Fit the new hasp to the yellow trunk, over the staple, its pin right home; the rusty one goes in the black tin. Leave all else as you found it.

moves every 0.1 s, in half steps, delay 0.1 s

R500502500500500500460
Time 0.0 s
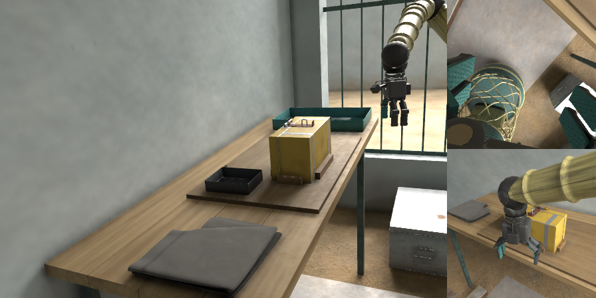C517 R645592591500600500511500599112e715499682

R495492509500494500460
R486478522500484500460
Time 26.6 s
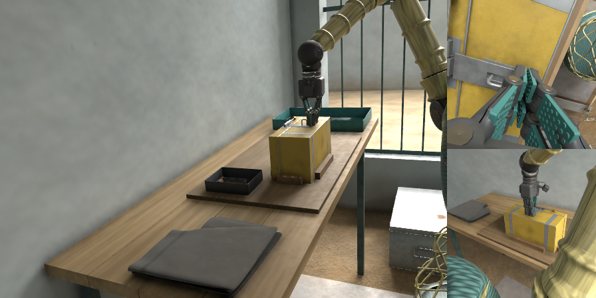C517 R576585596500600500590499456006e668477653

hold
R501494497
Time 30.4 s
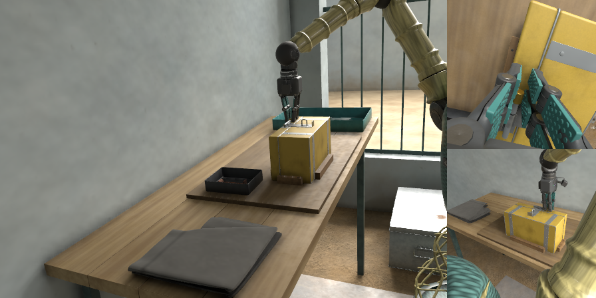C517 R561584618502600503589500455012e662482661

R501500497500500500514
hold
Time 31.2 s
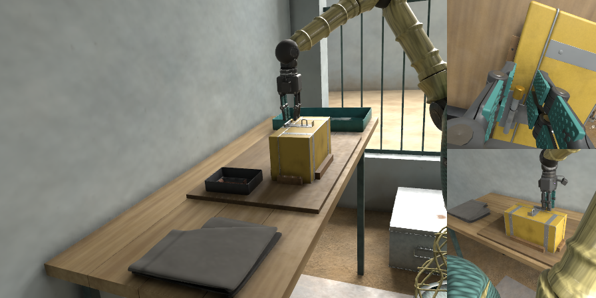C517 R560582618502600503589500455027e663482661

R521432465498500501540e536482492
R527430454498500501540e537480484
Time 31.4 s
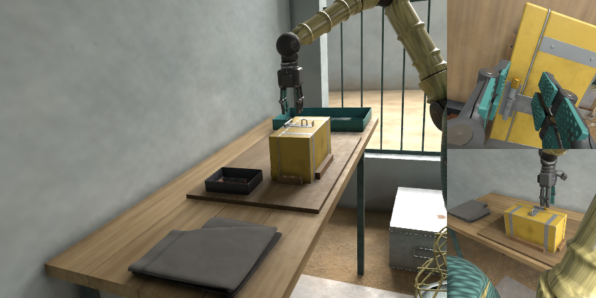C517 R562575616501600502589500455053e666481661

R527440454498500501540e535482485
R522456463498500501500e526488490
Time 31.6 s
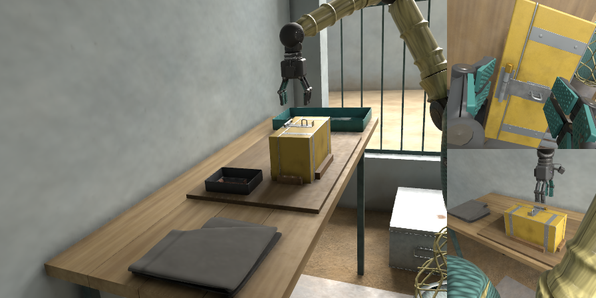C517 R565567611501600501589500455083e670479659

R512474479498500501500e517492494
R505490491
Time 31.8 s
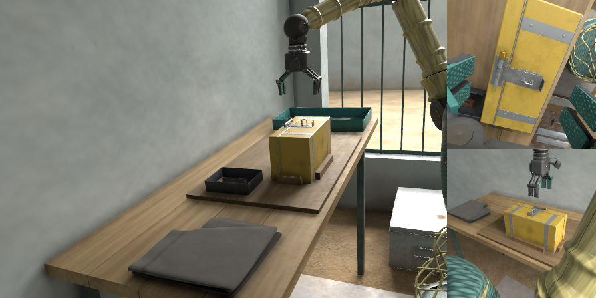C517 R567561607500600501589500455112e673477658

hold
hold
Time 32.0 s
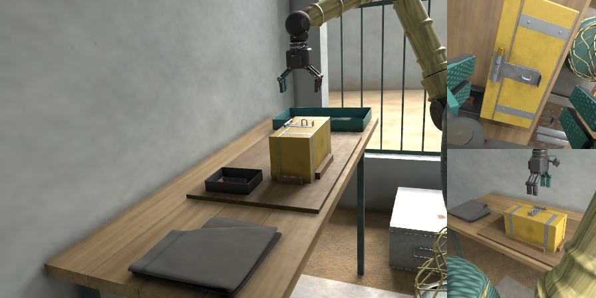C517 R568560606500600500589500455112e673477657

hold
hold
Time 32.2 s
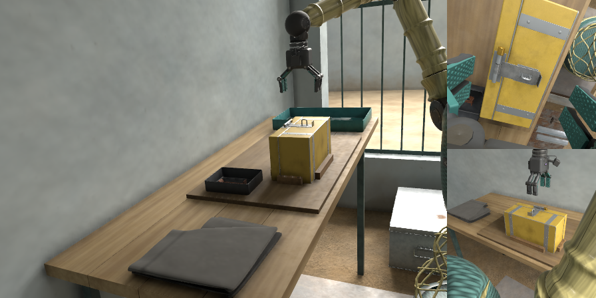C517 R568560606500600500589500455112e673477657

hold
hold
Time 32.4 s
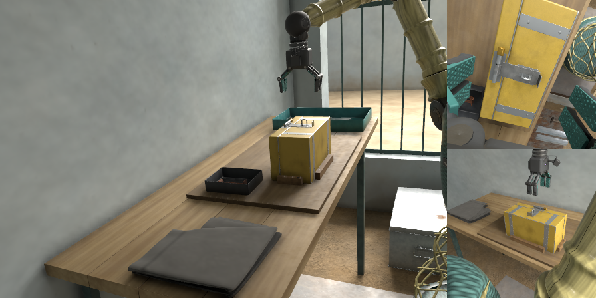C517 R568560606500600500589500455112e673477657

hold
hold
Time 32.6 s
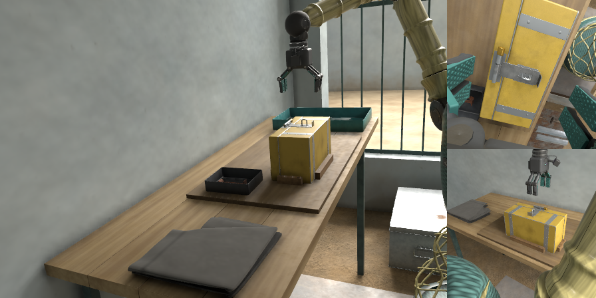C517 R568560606500600500589500455112e673477657

hold
hold
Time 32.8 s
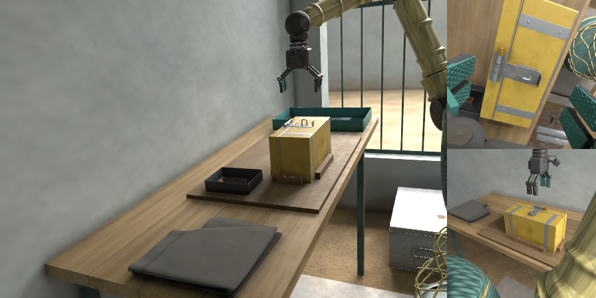C517 R568560606500600500589500455112e673477657

done
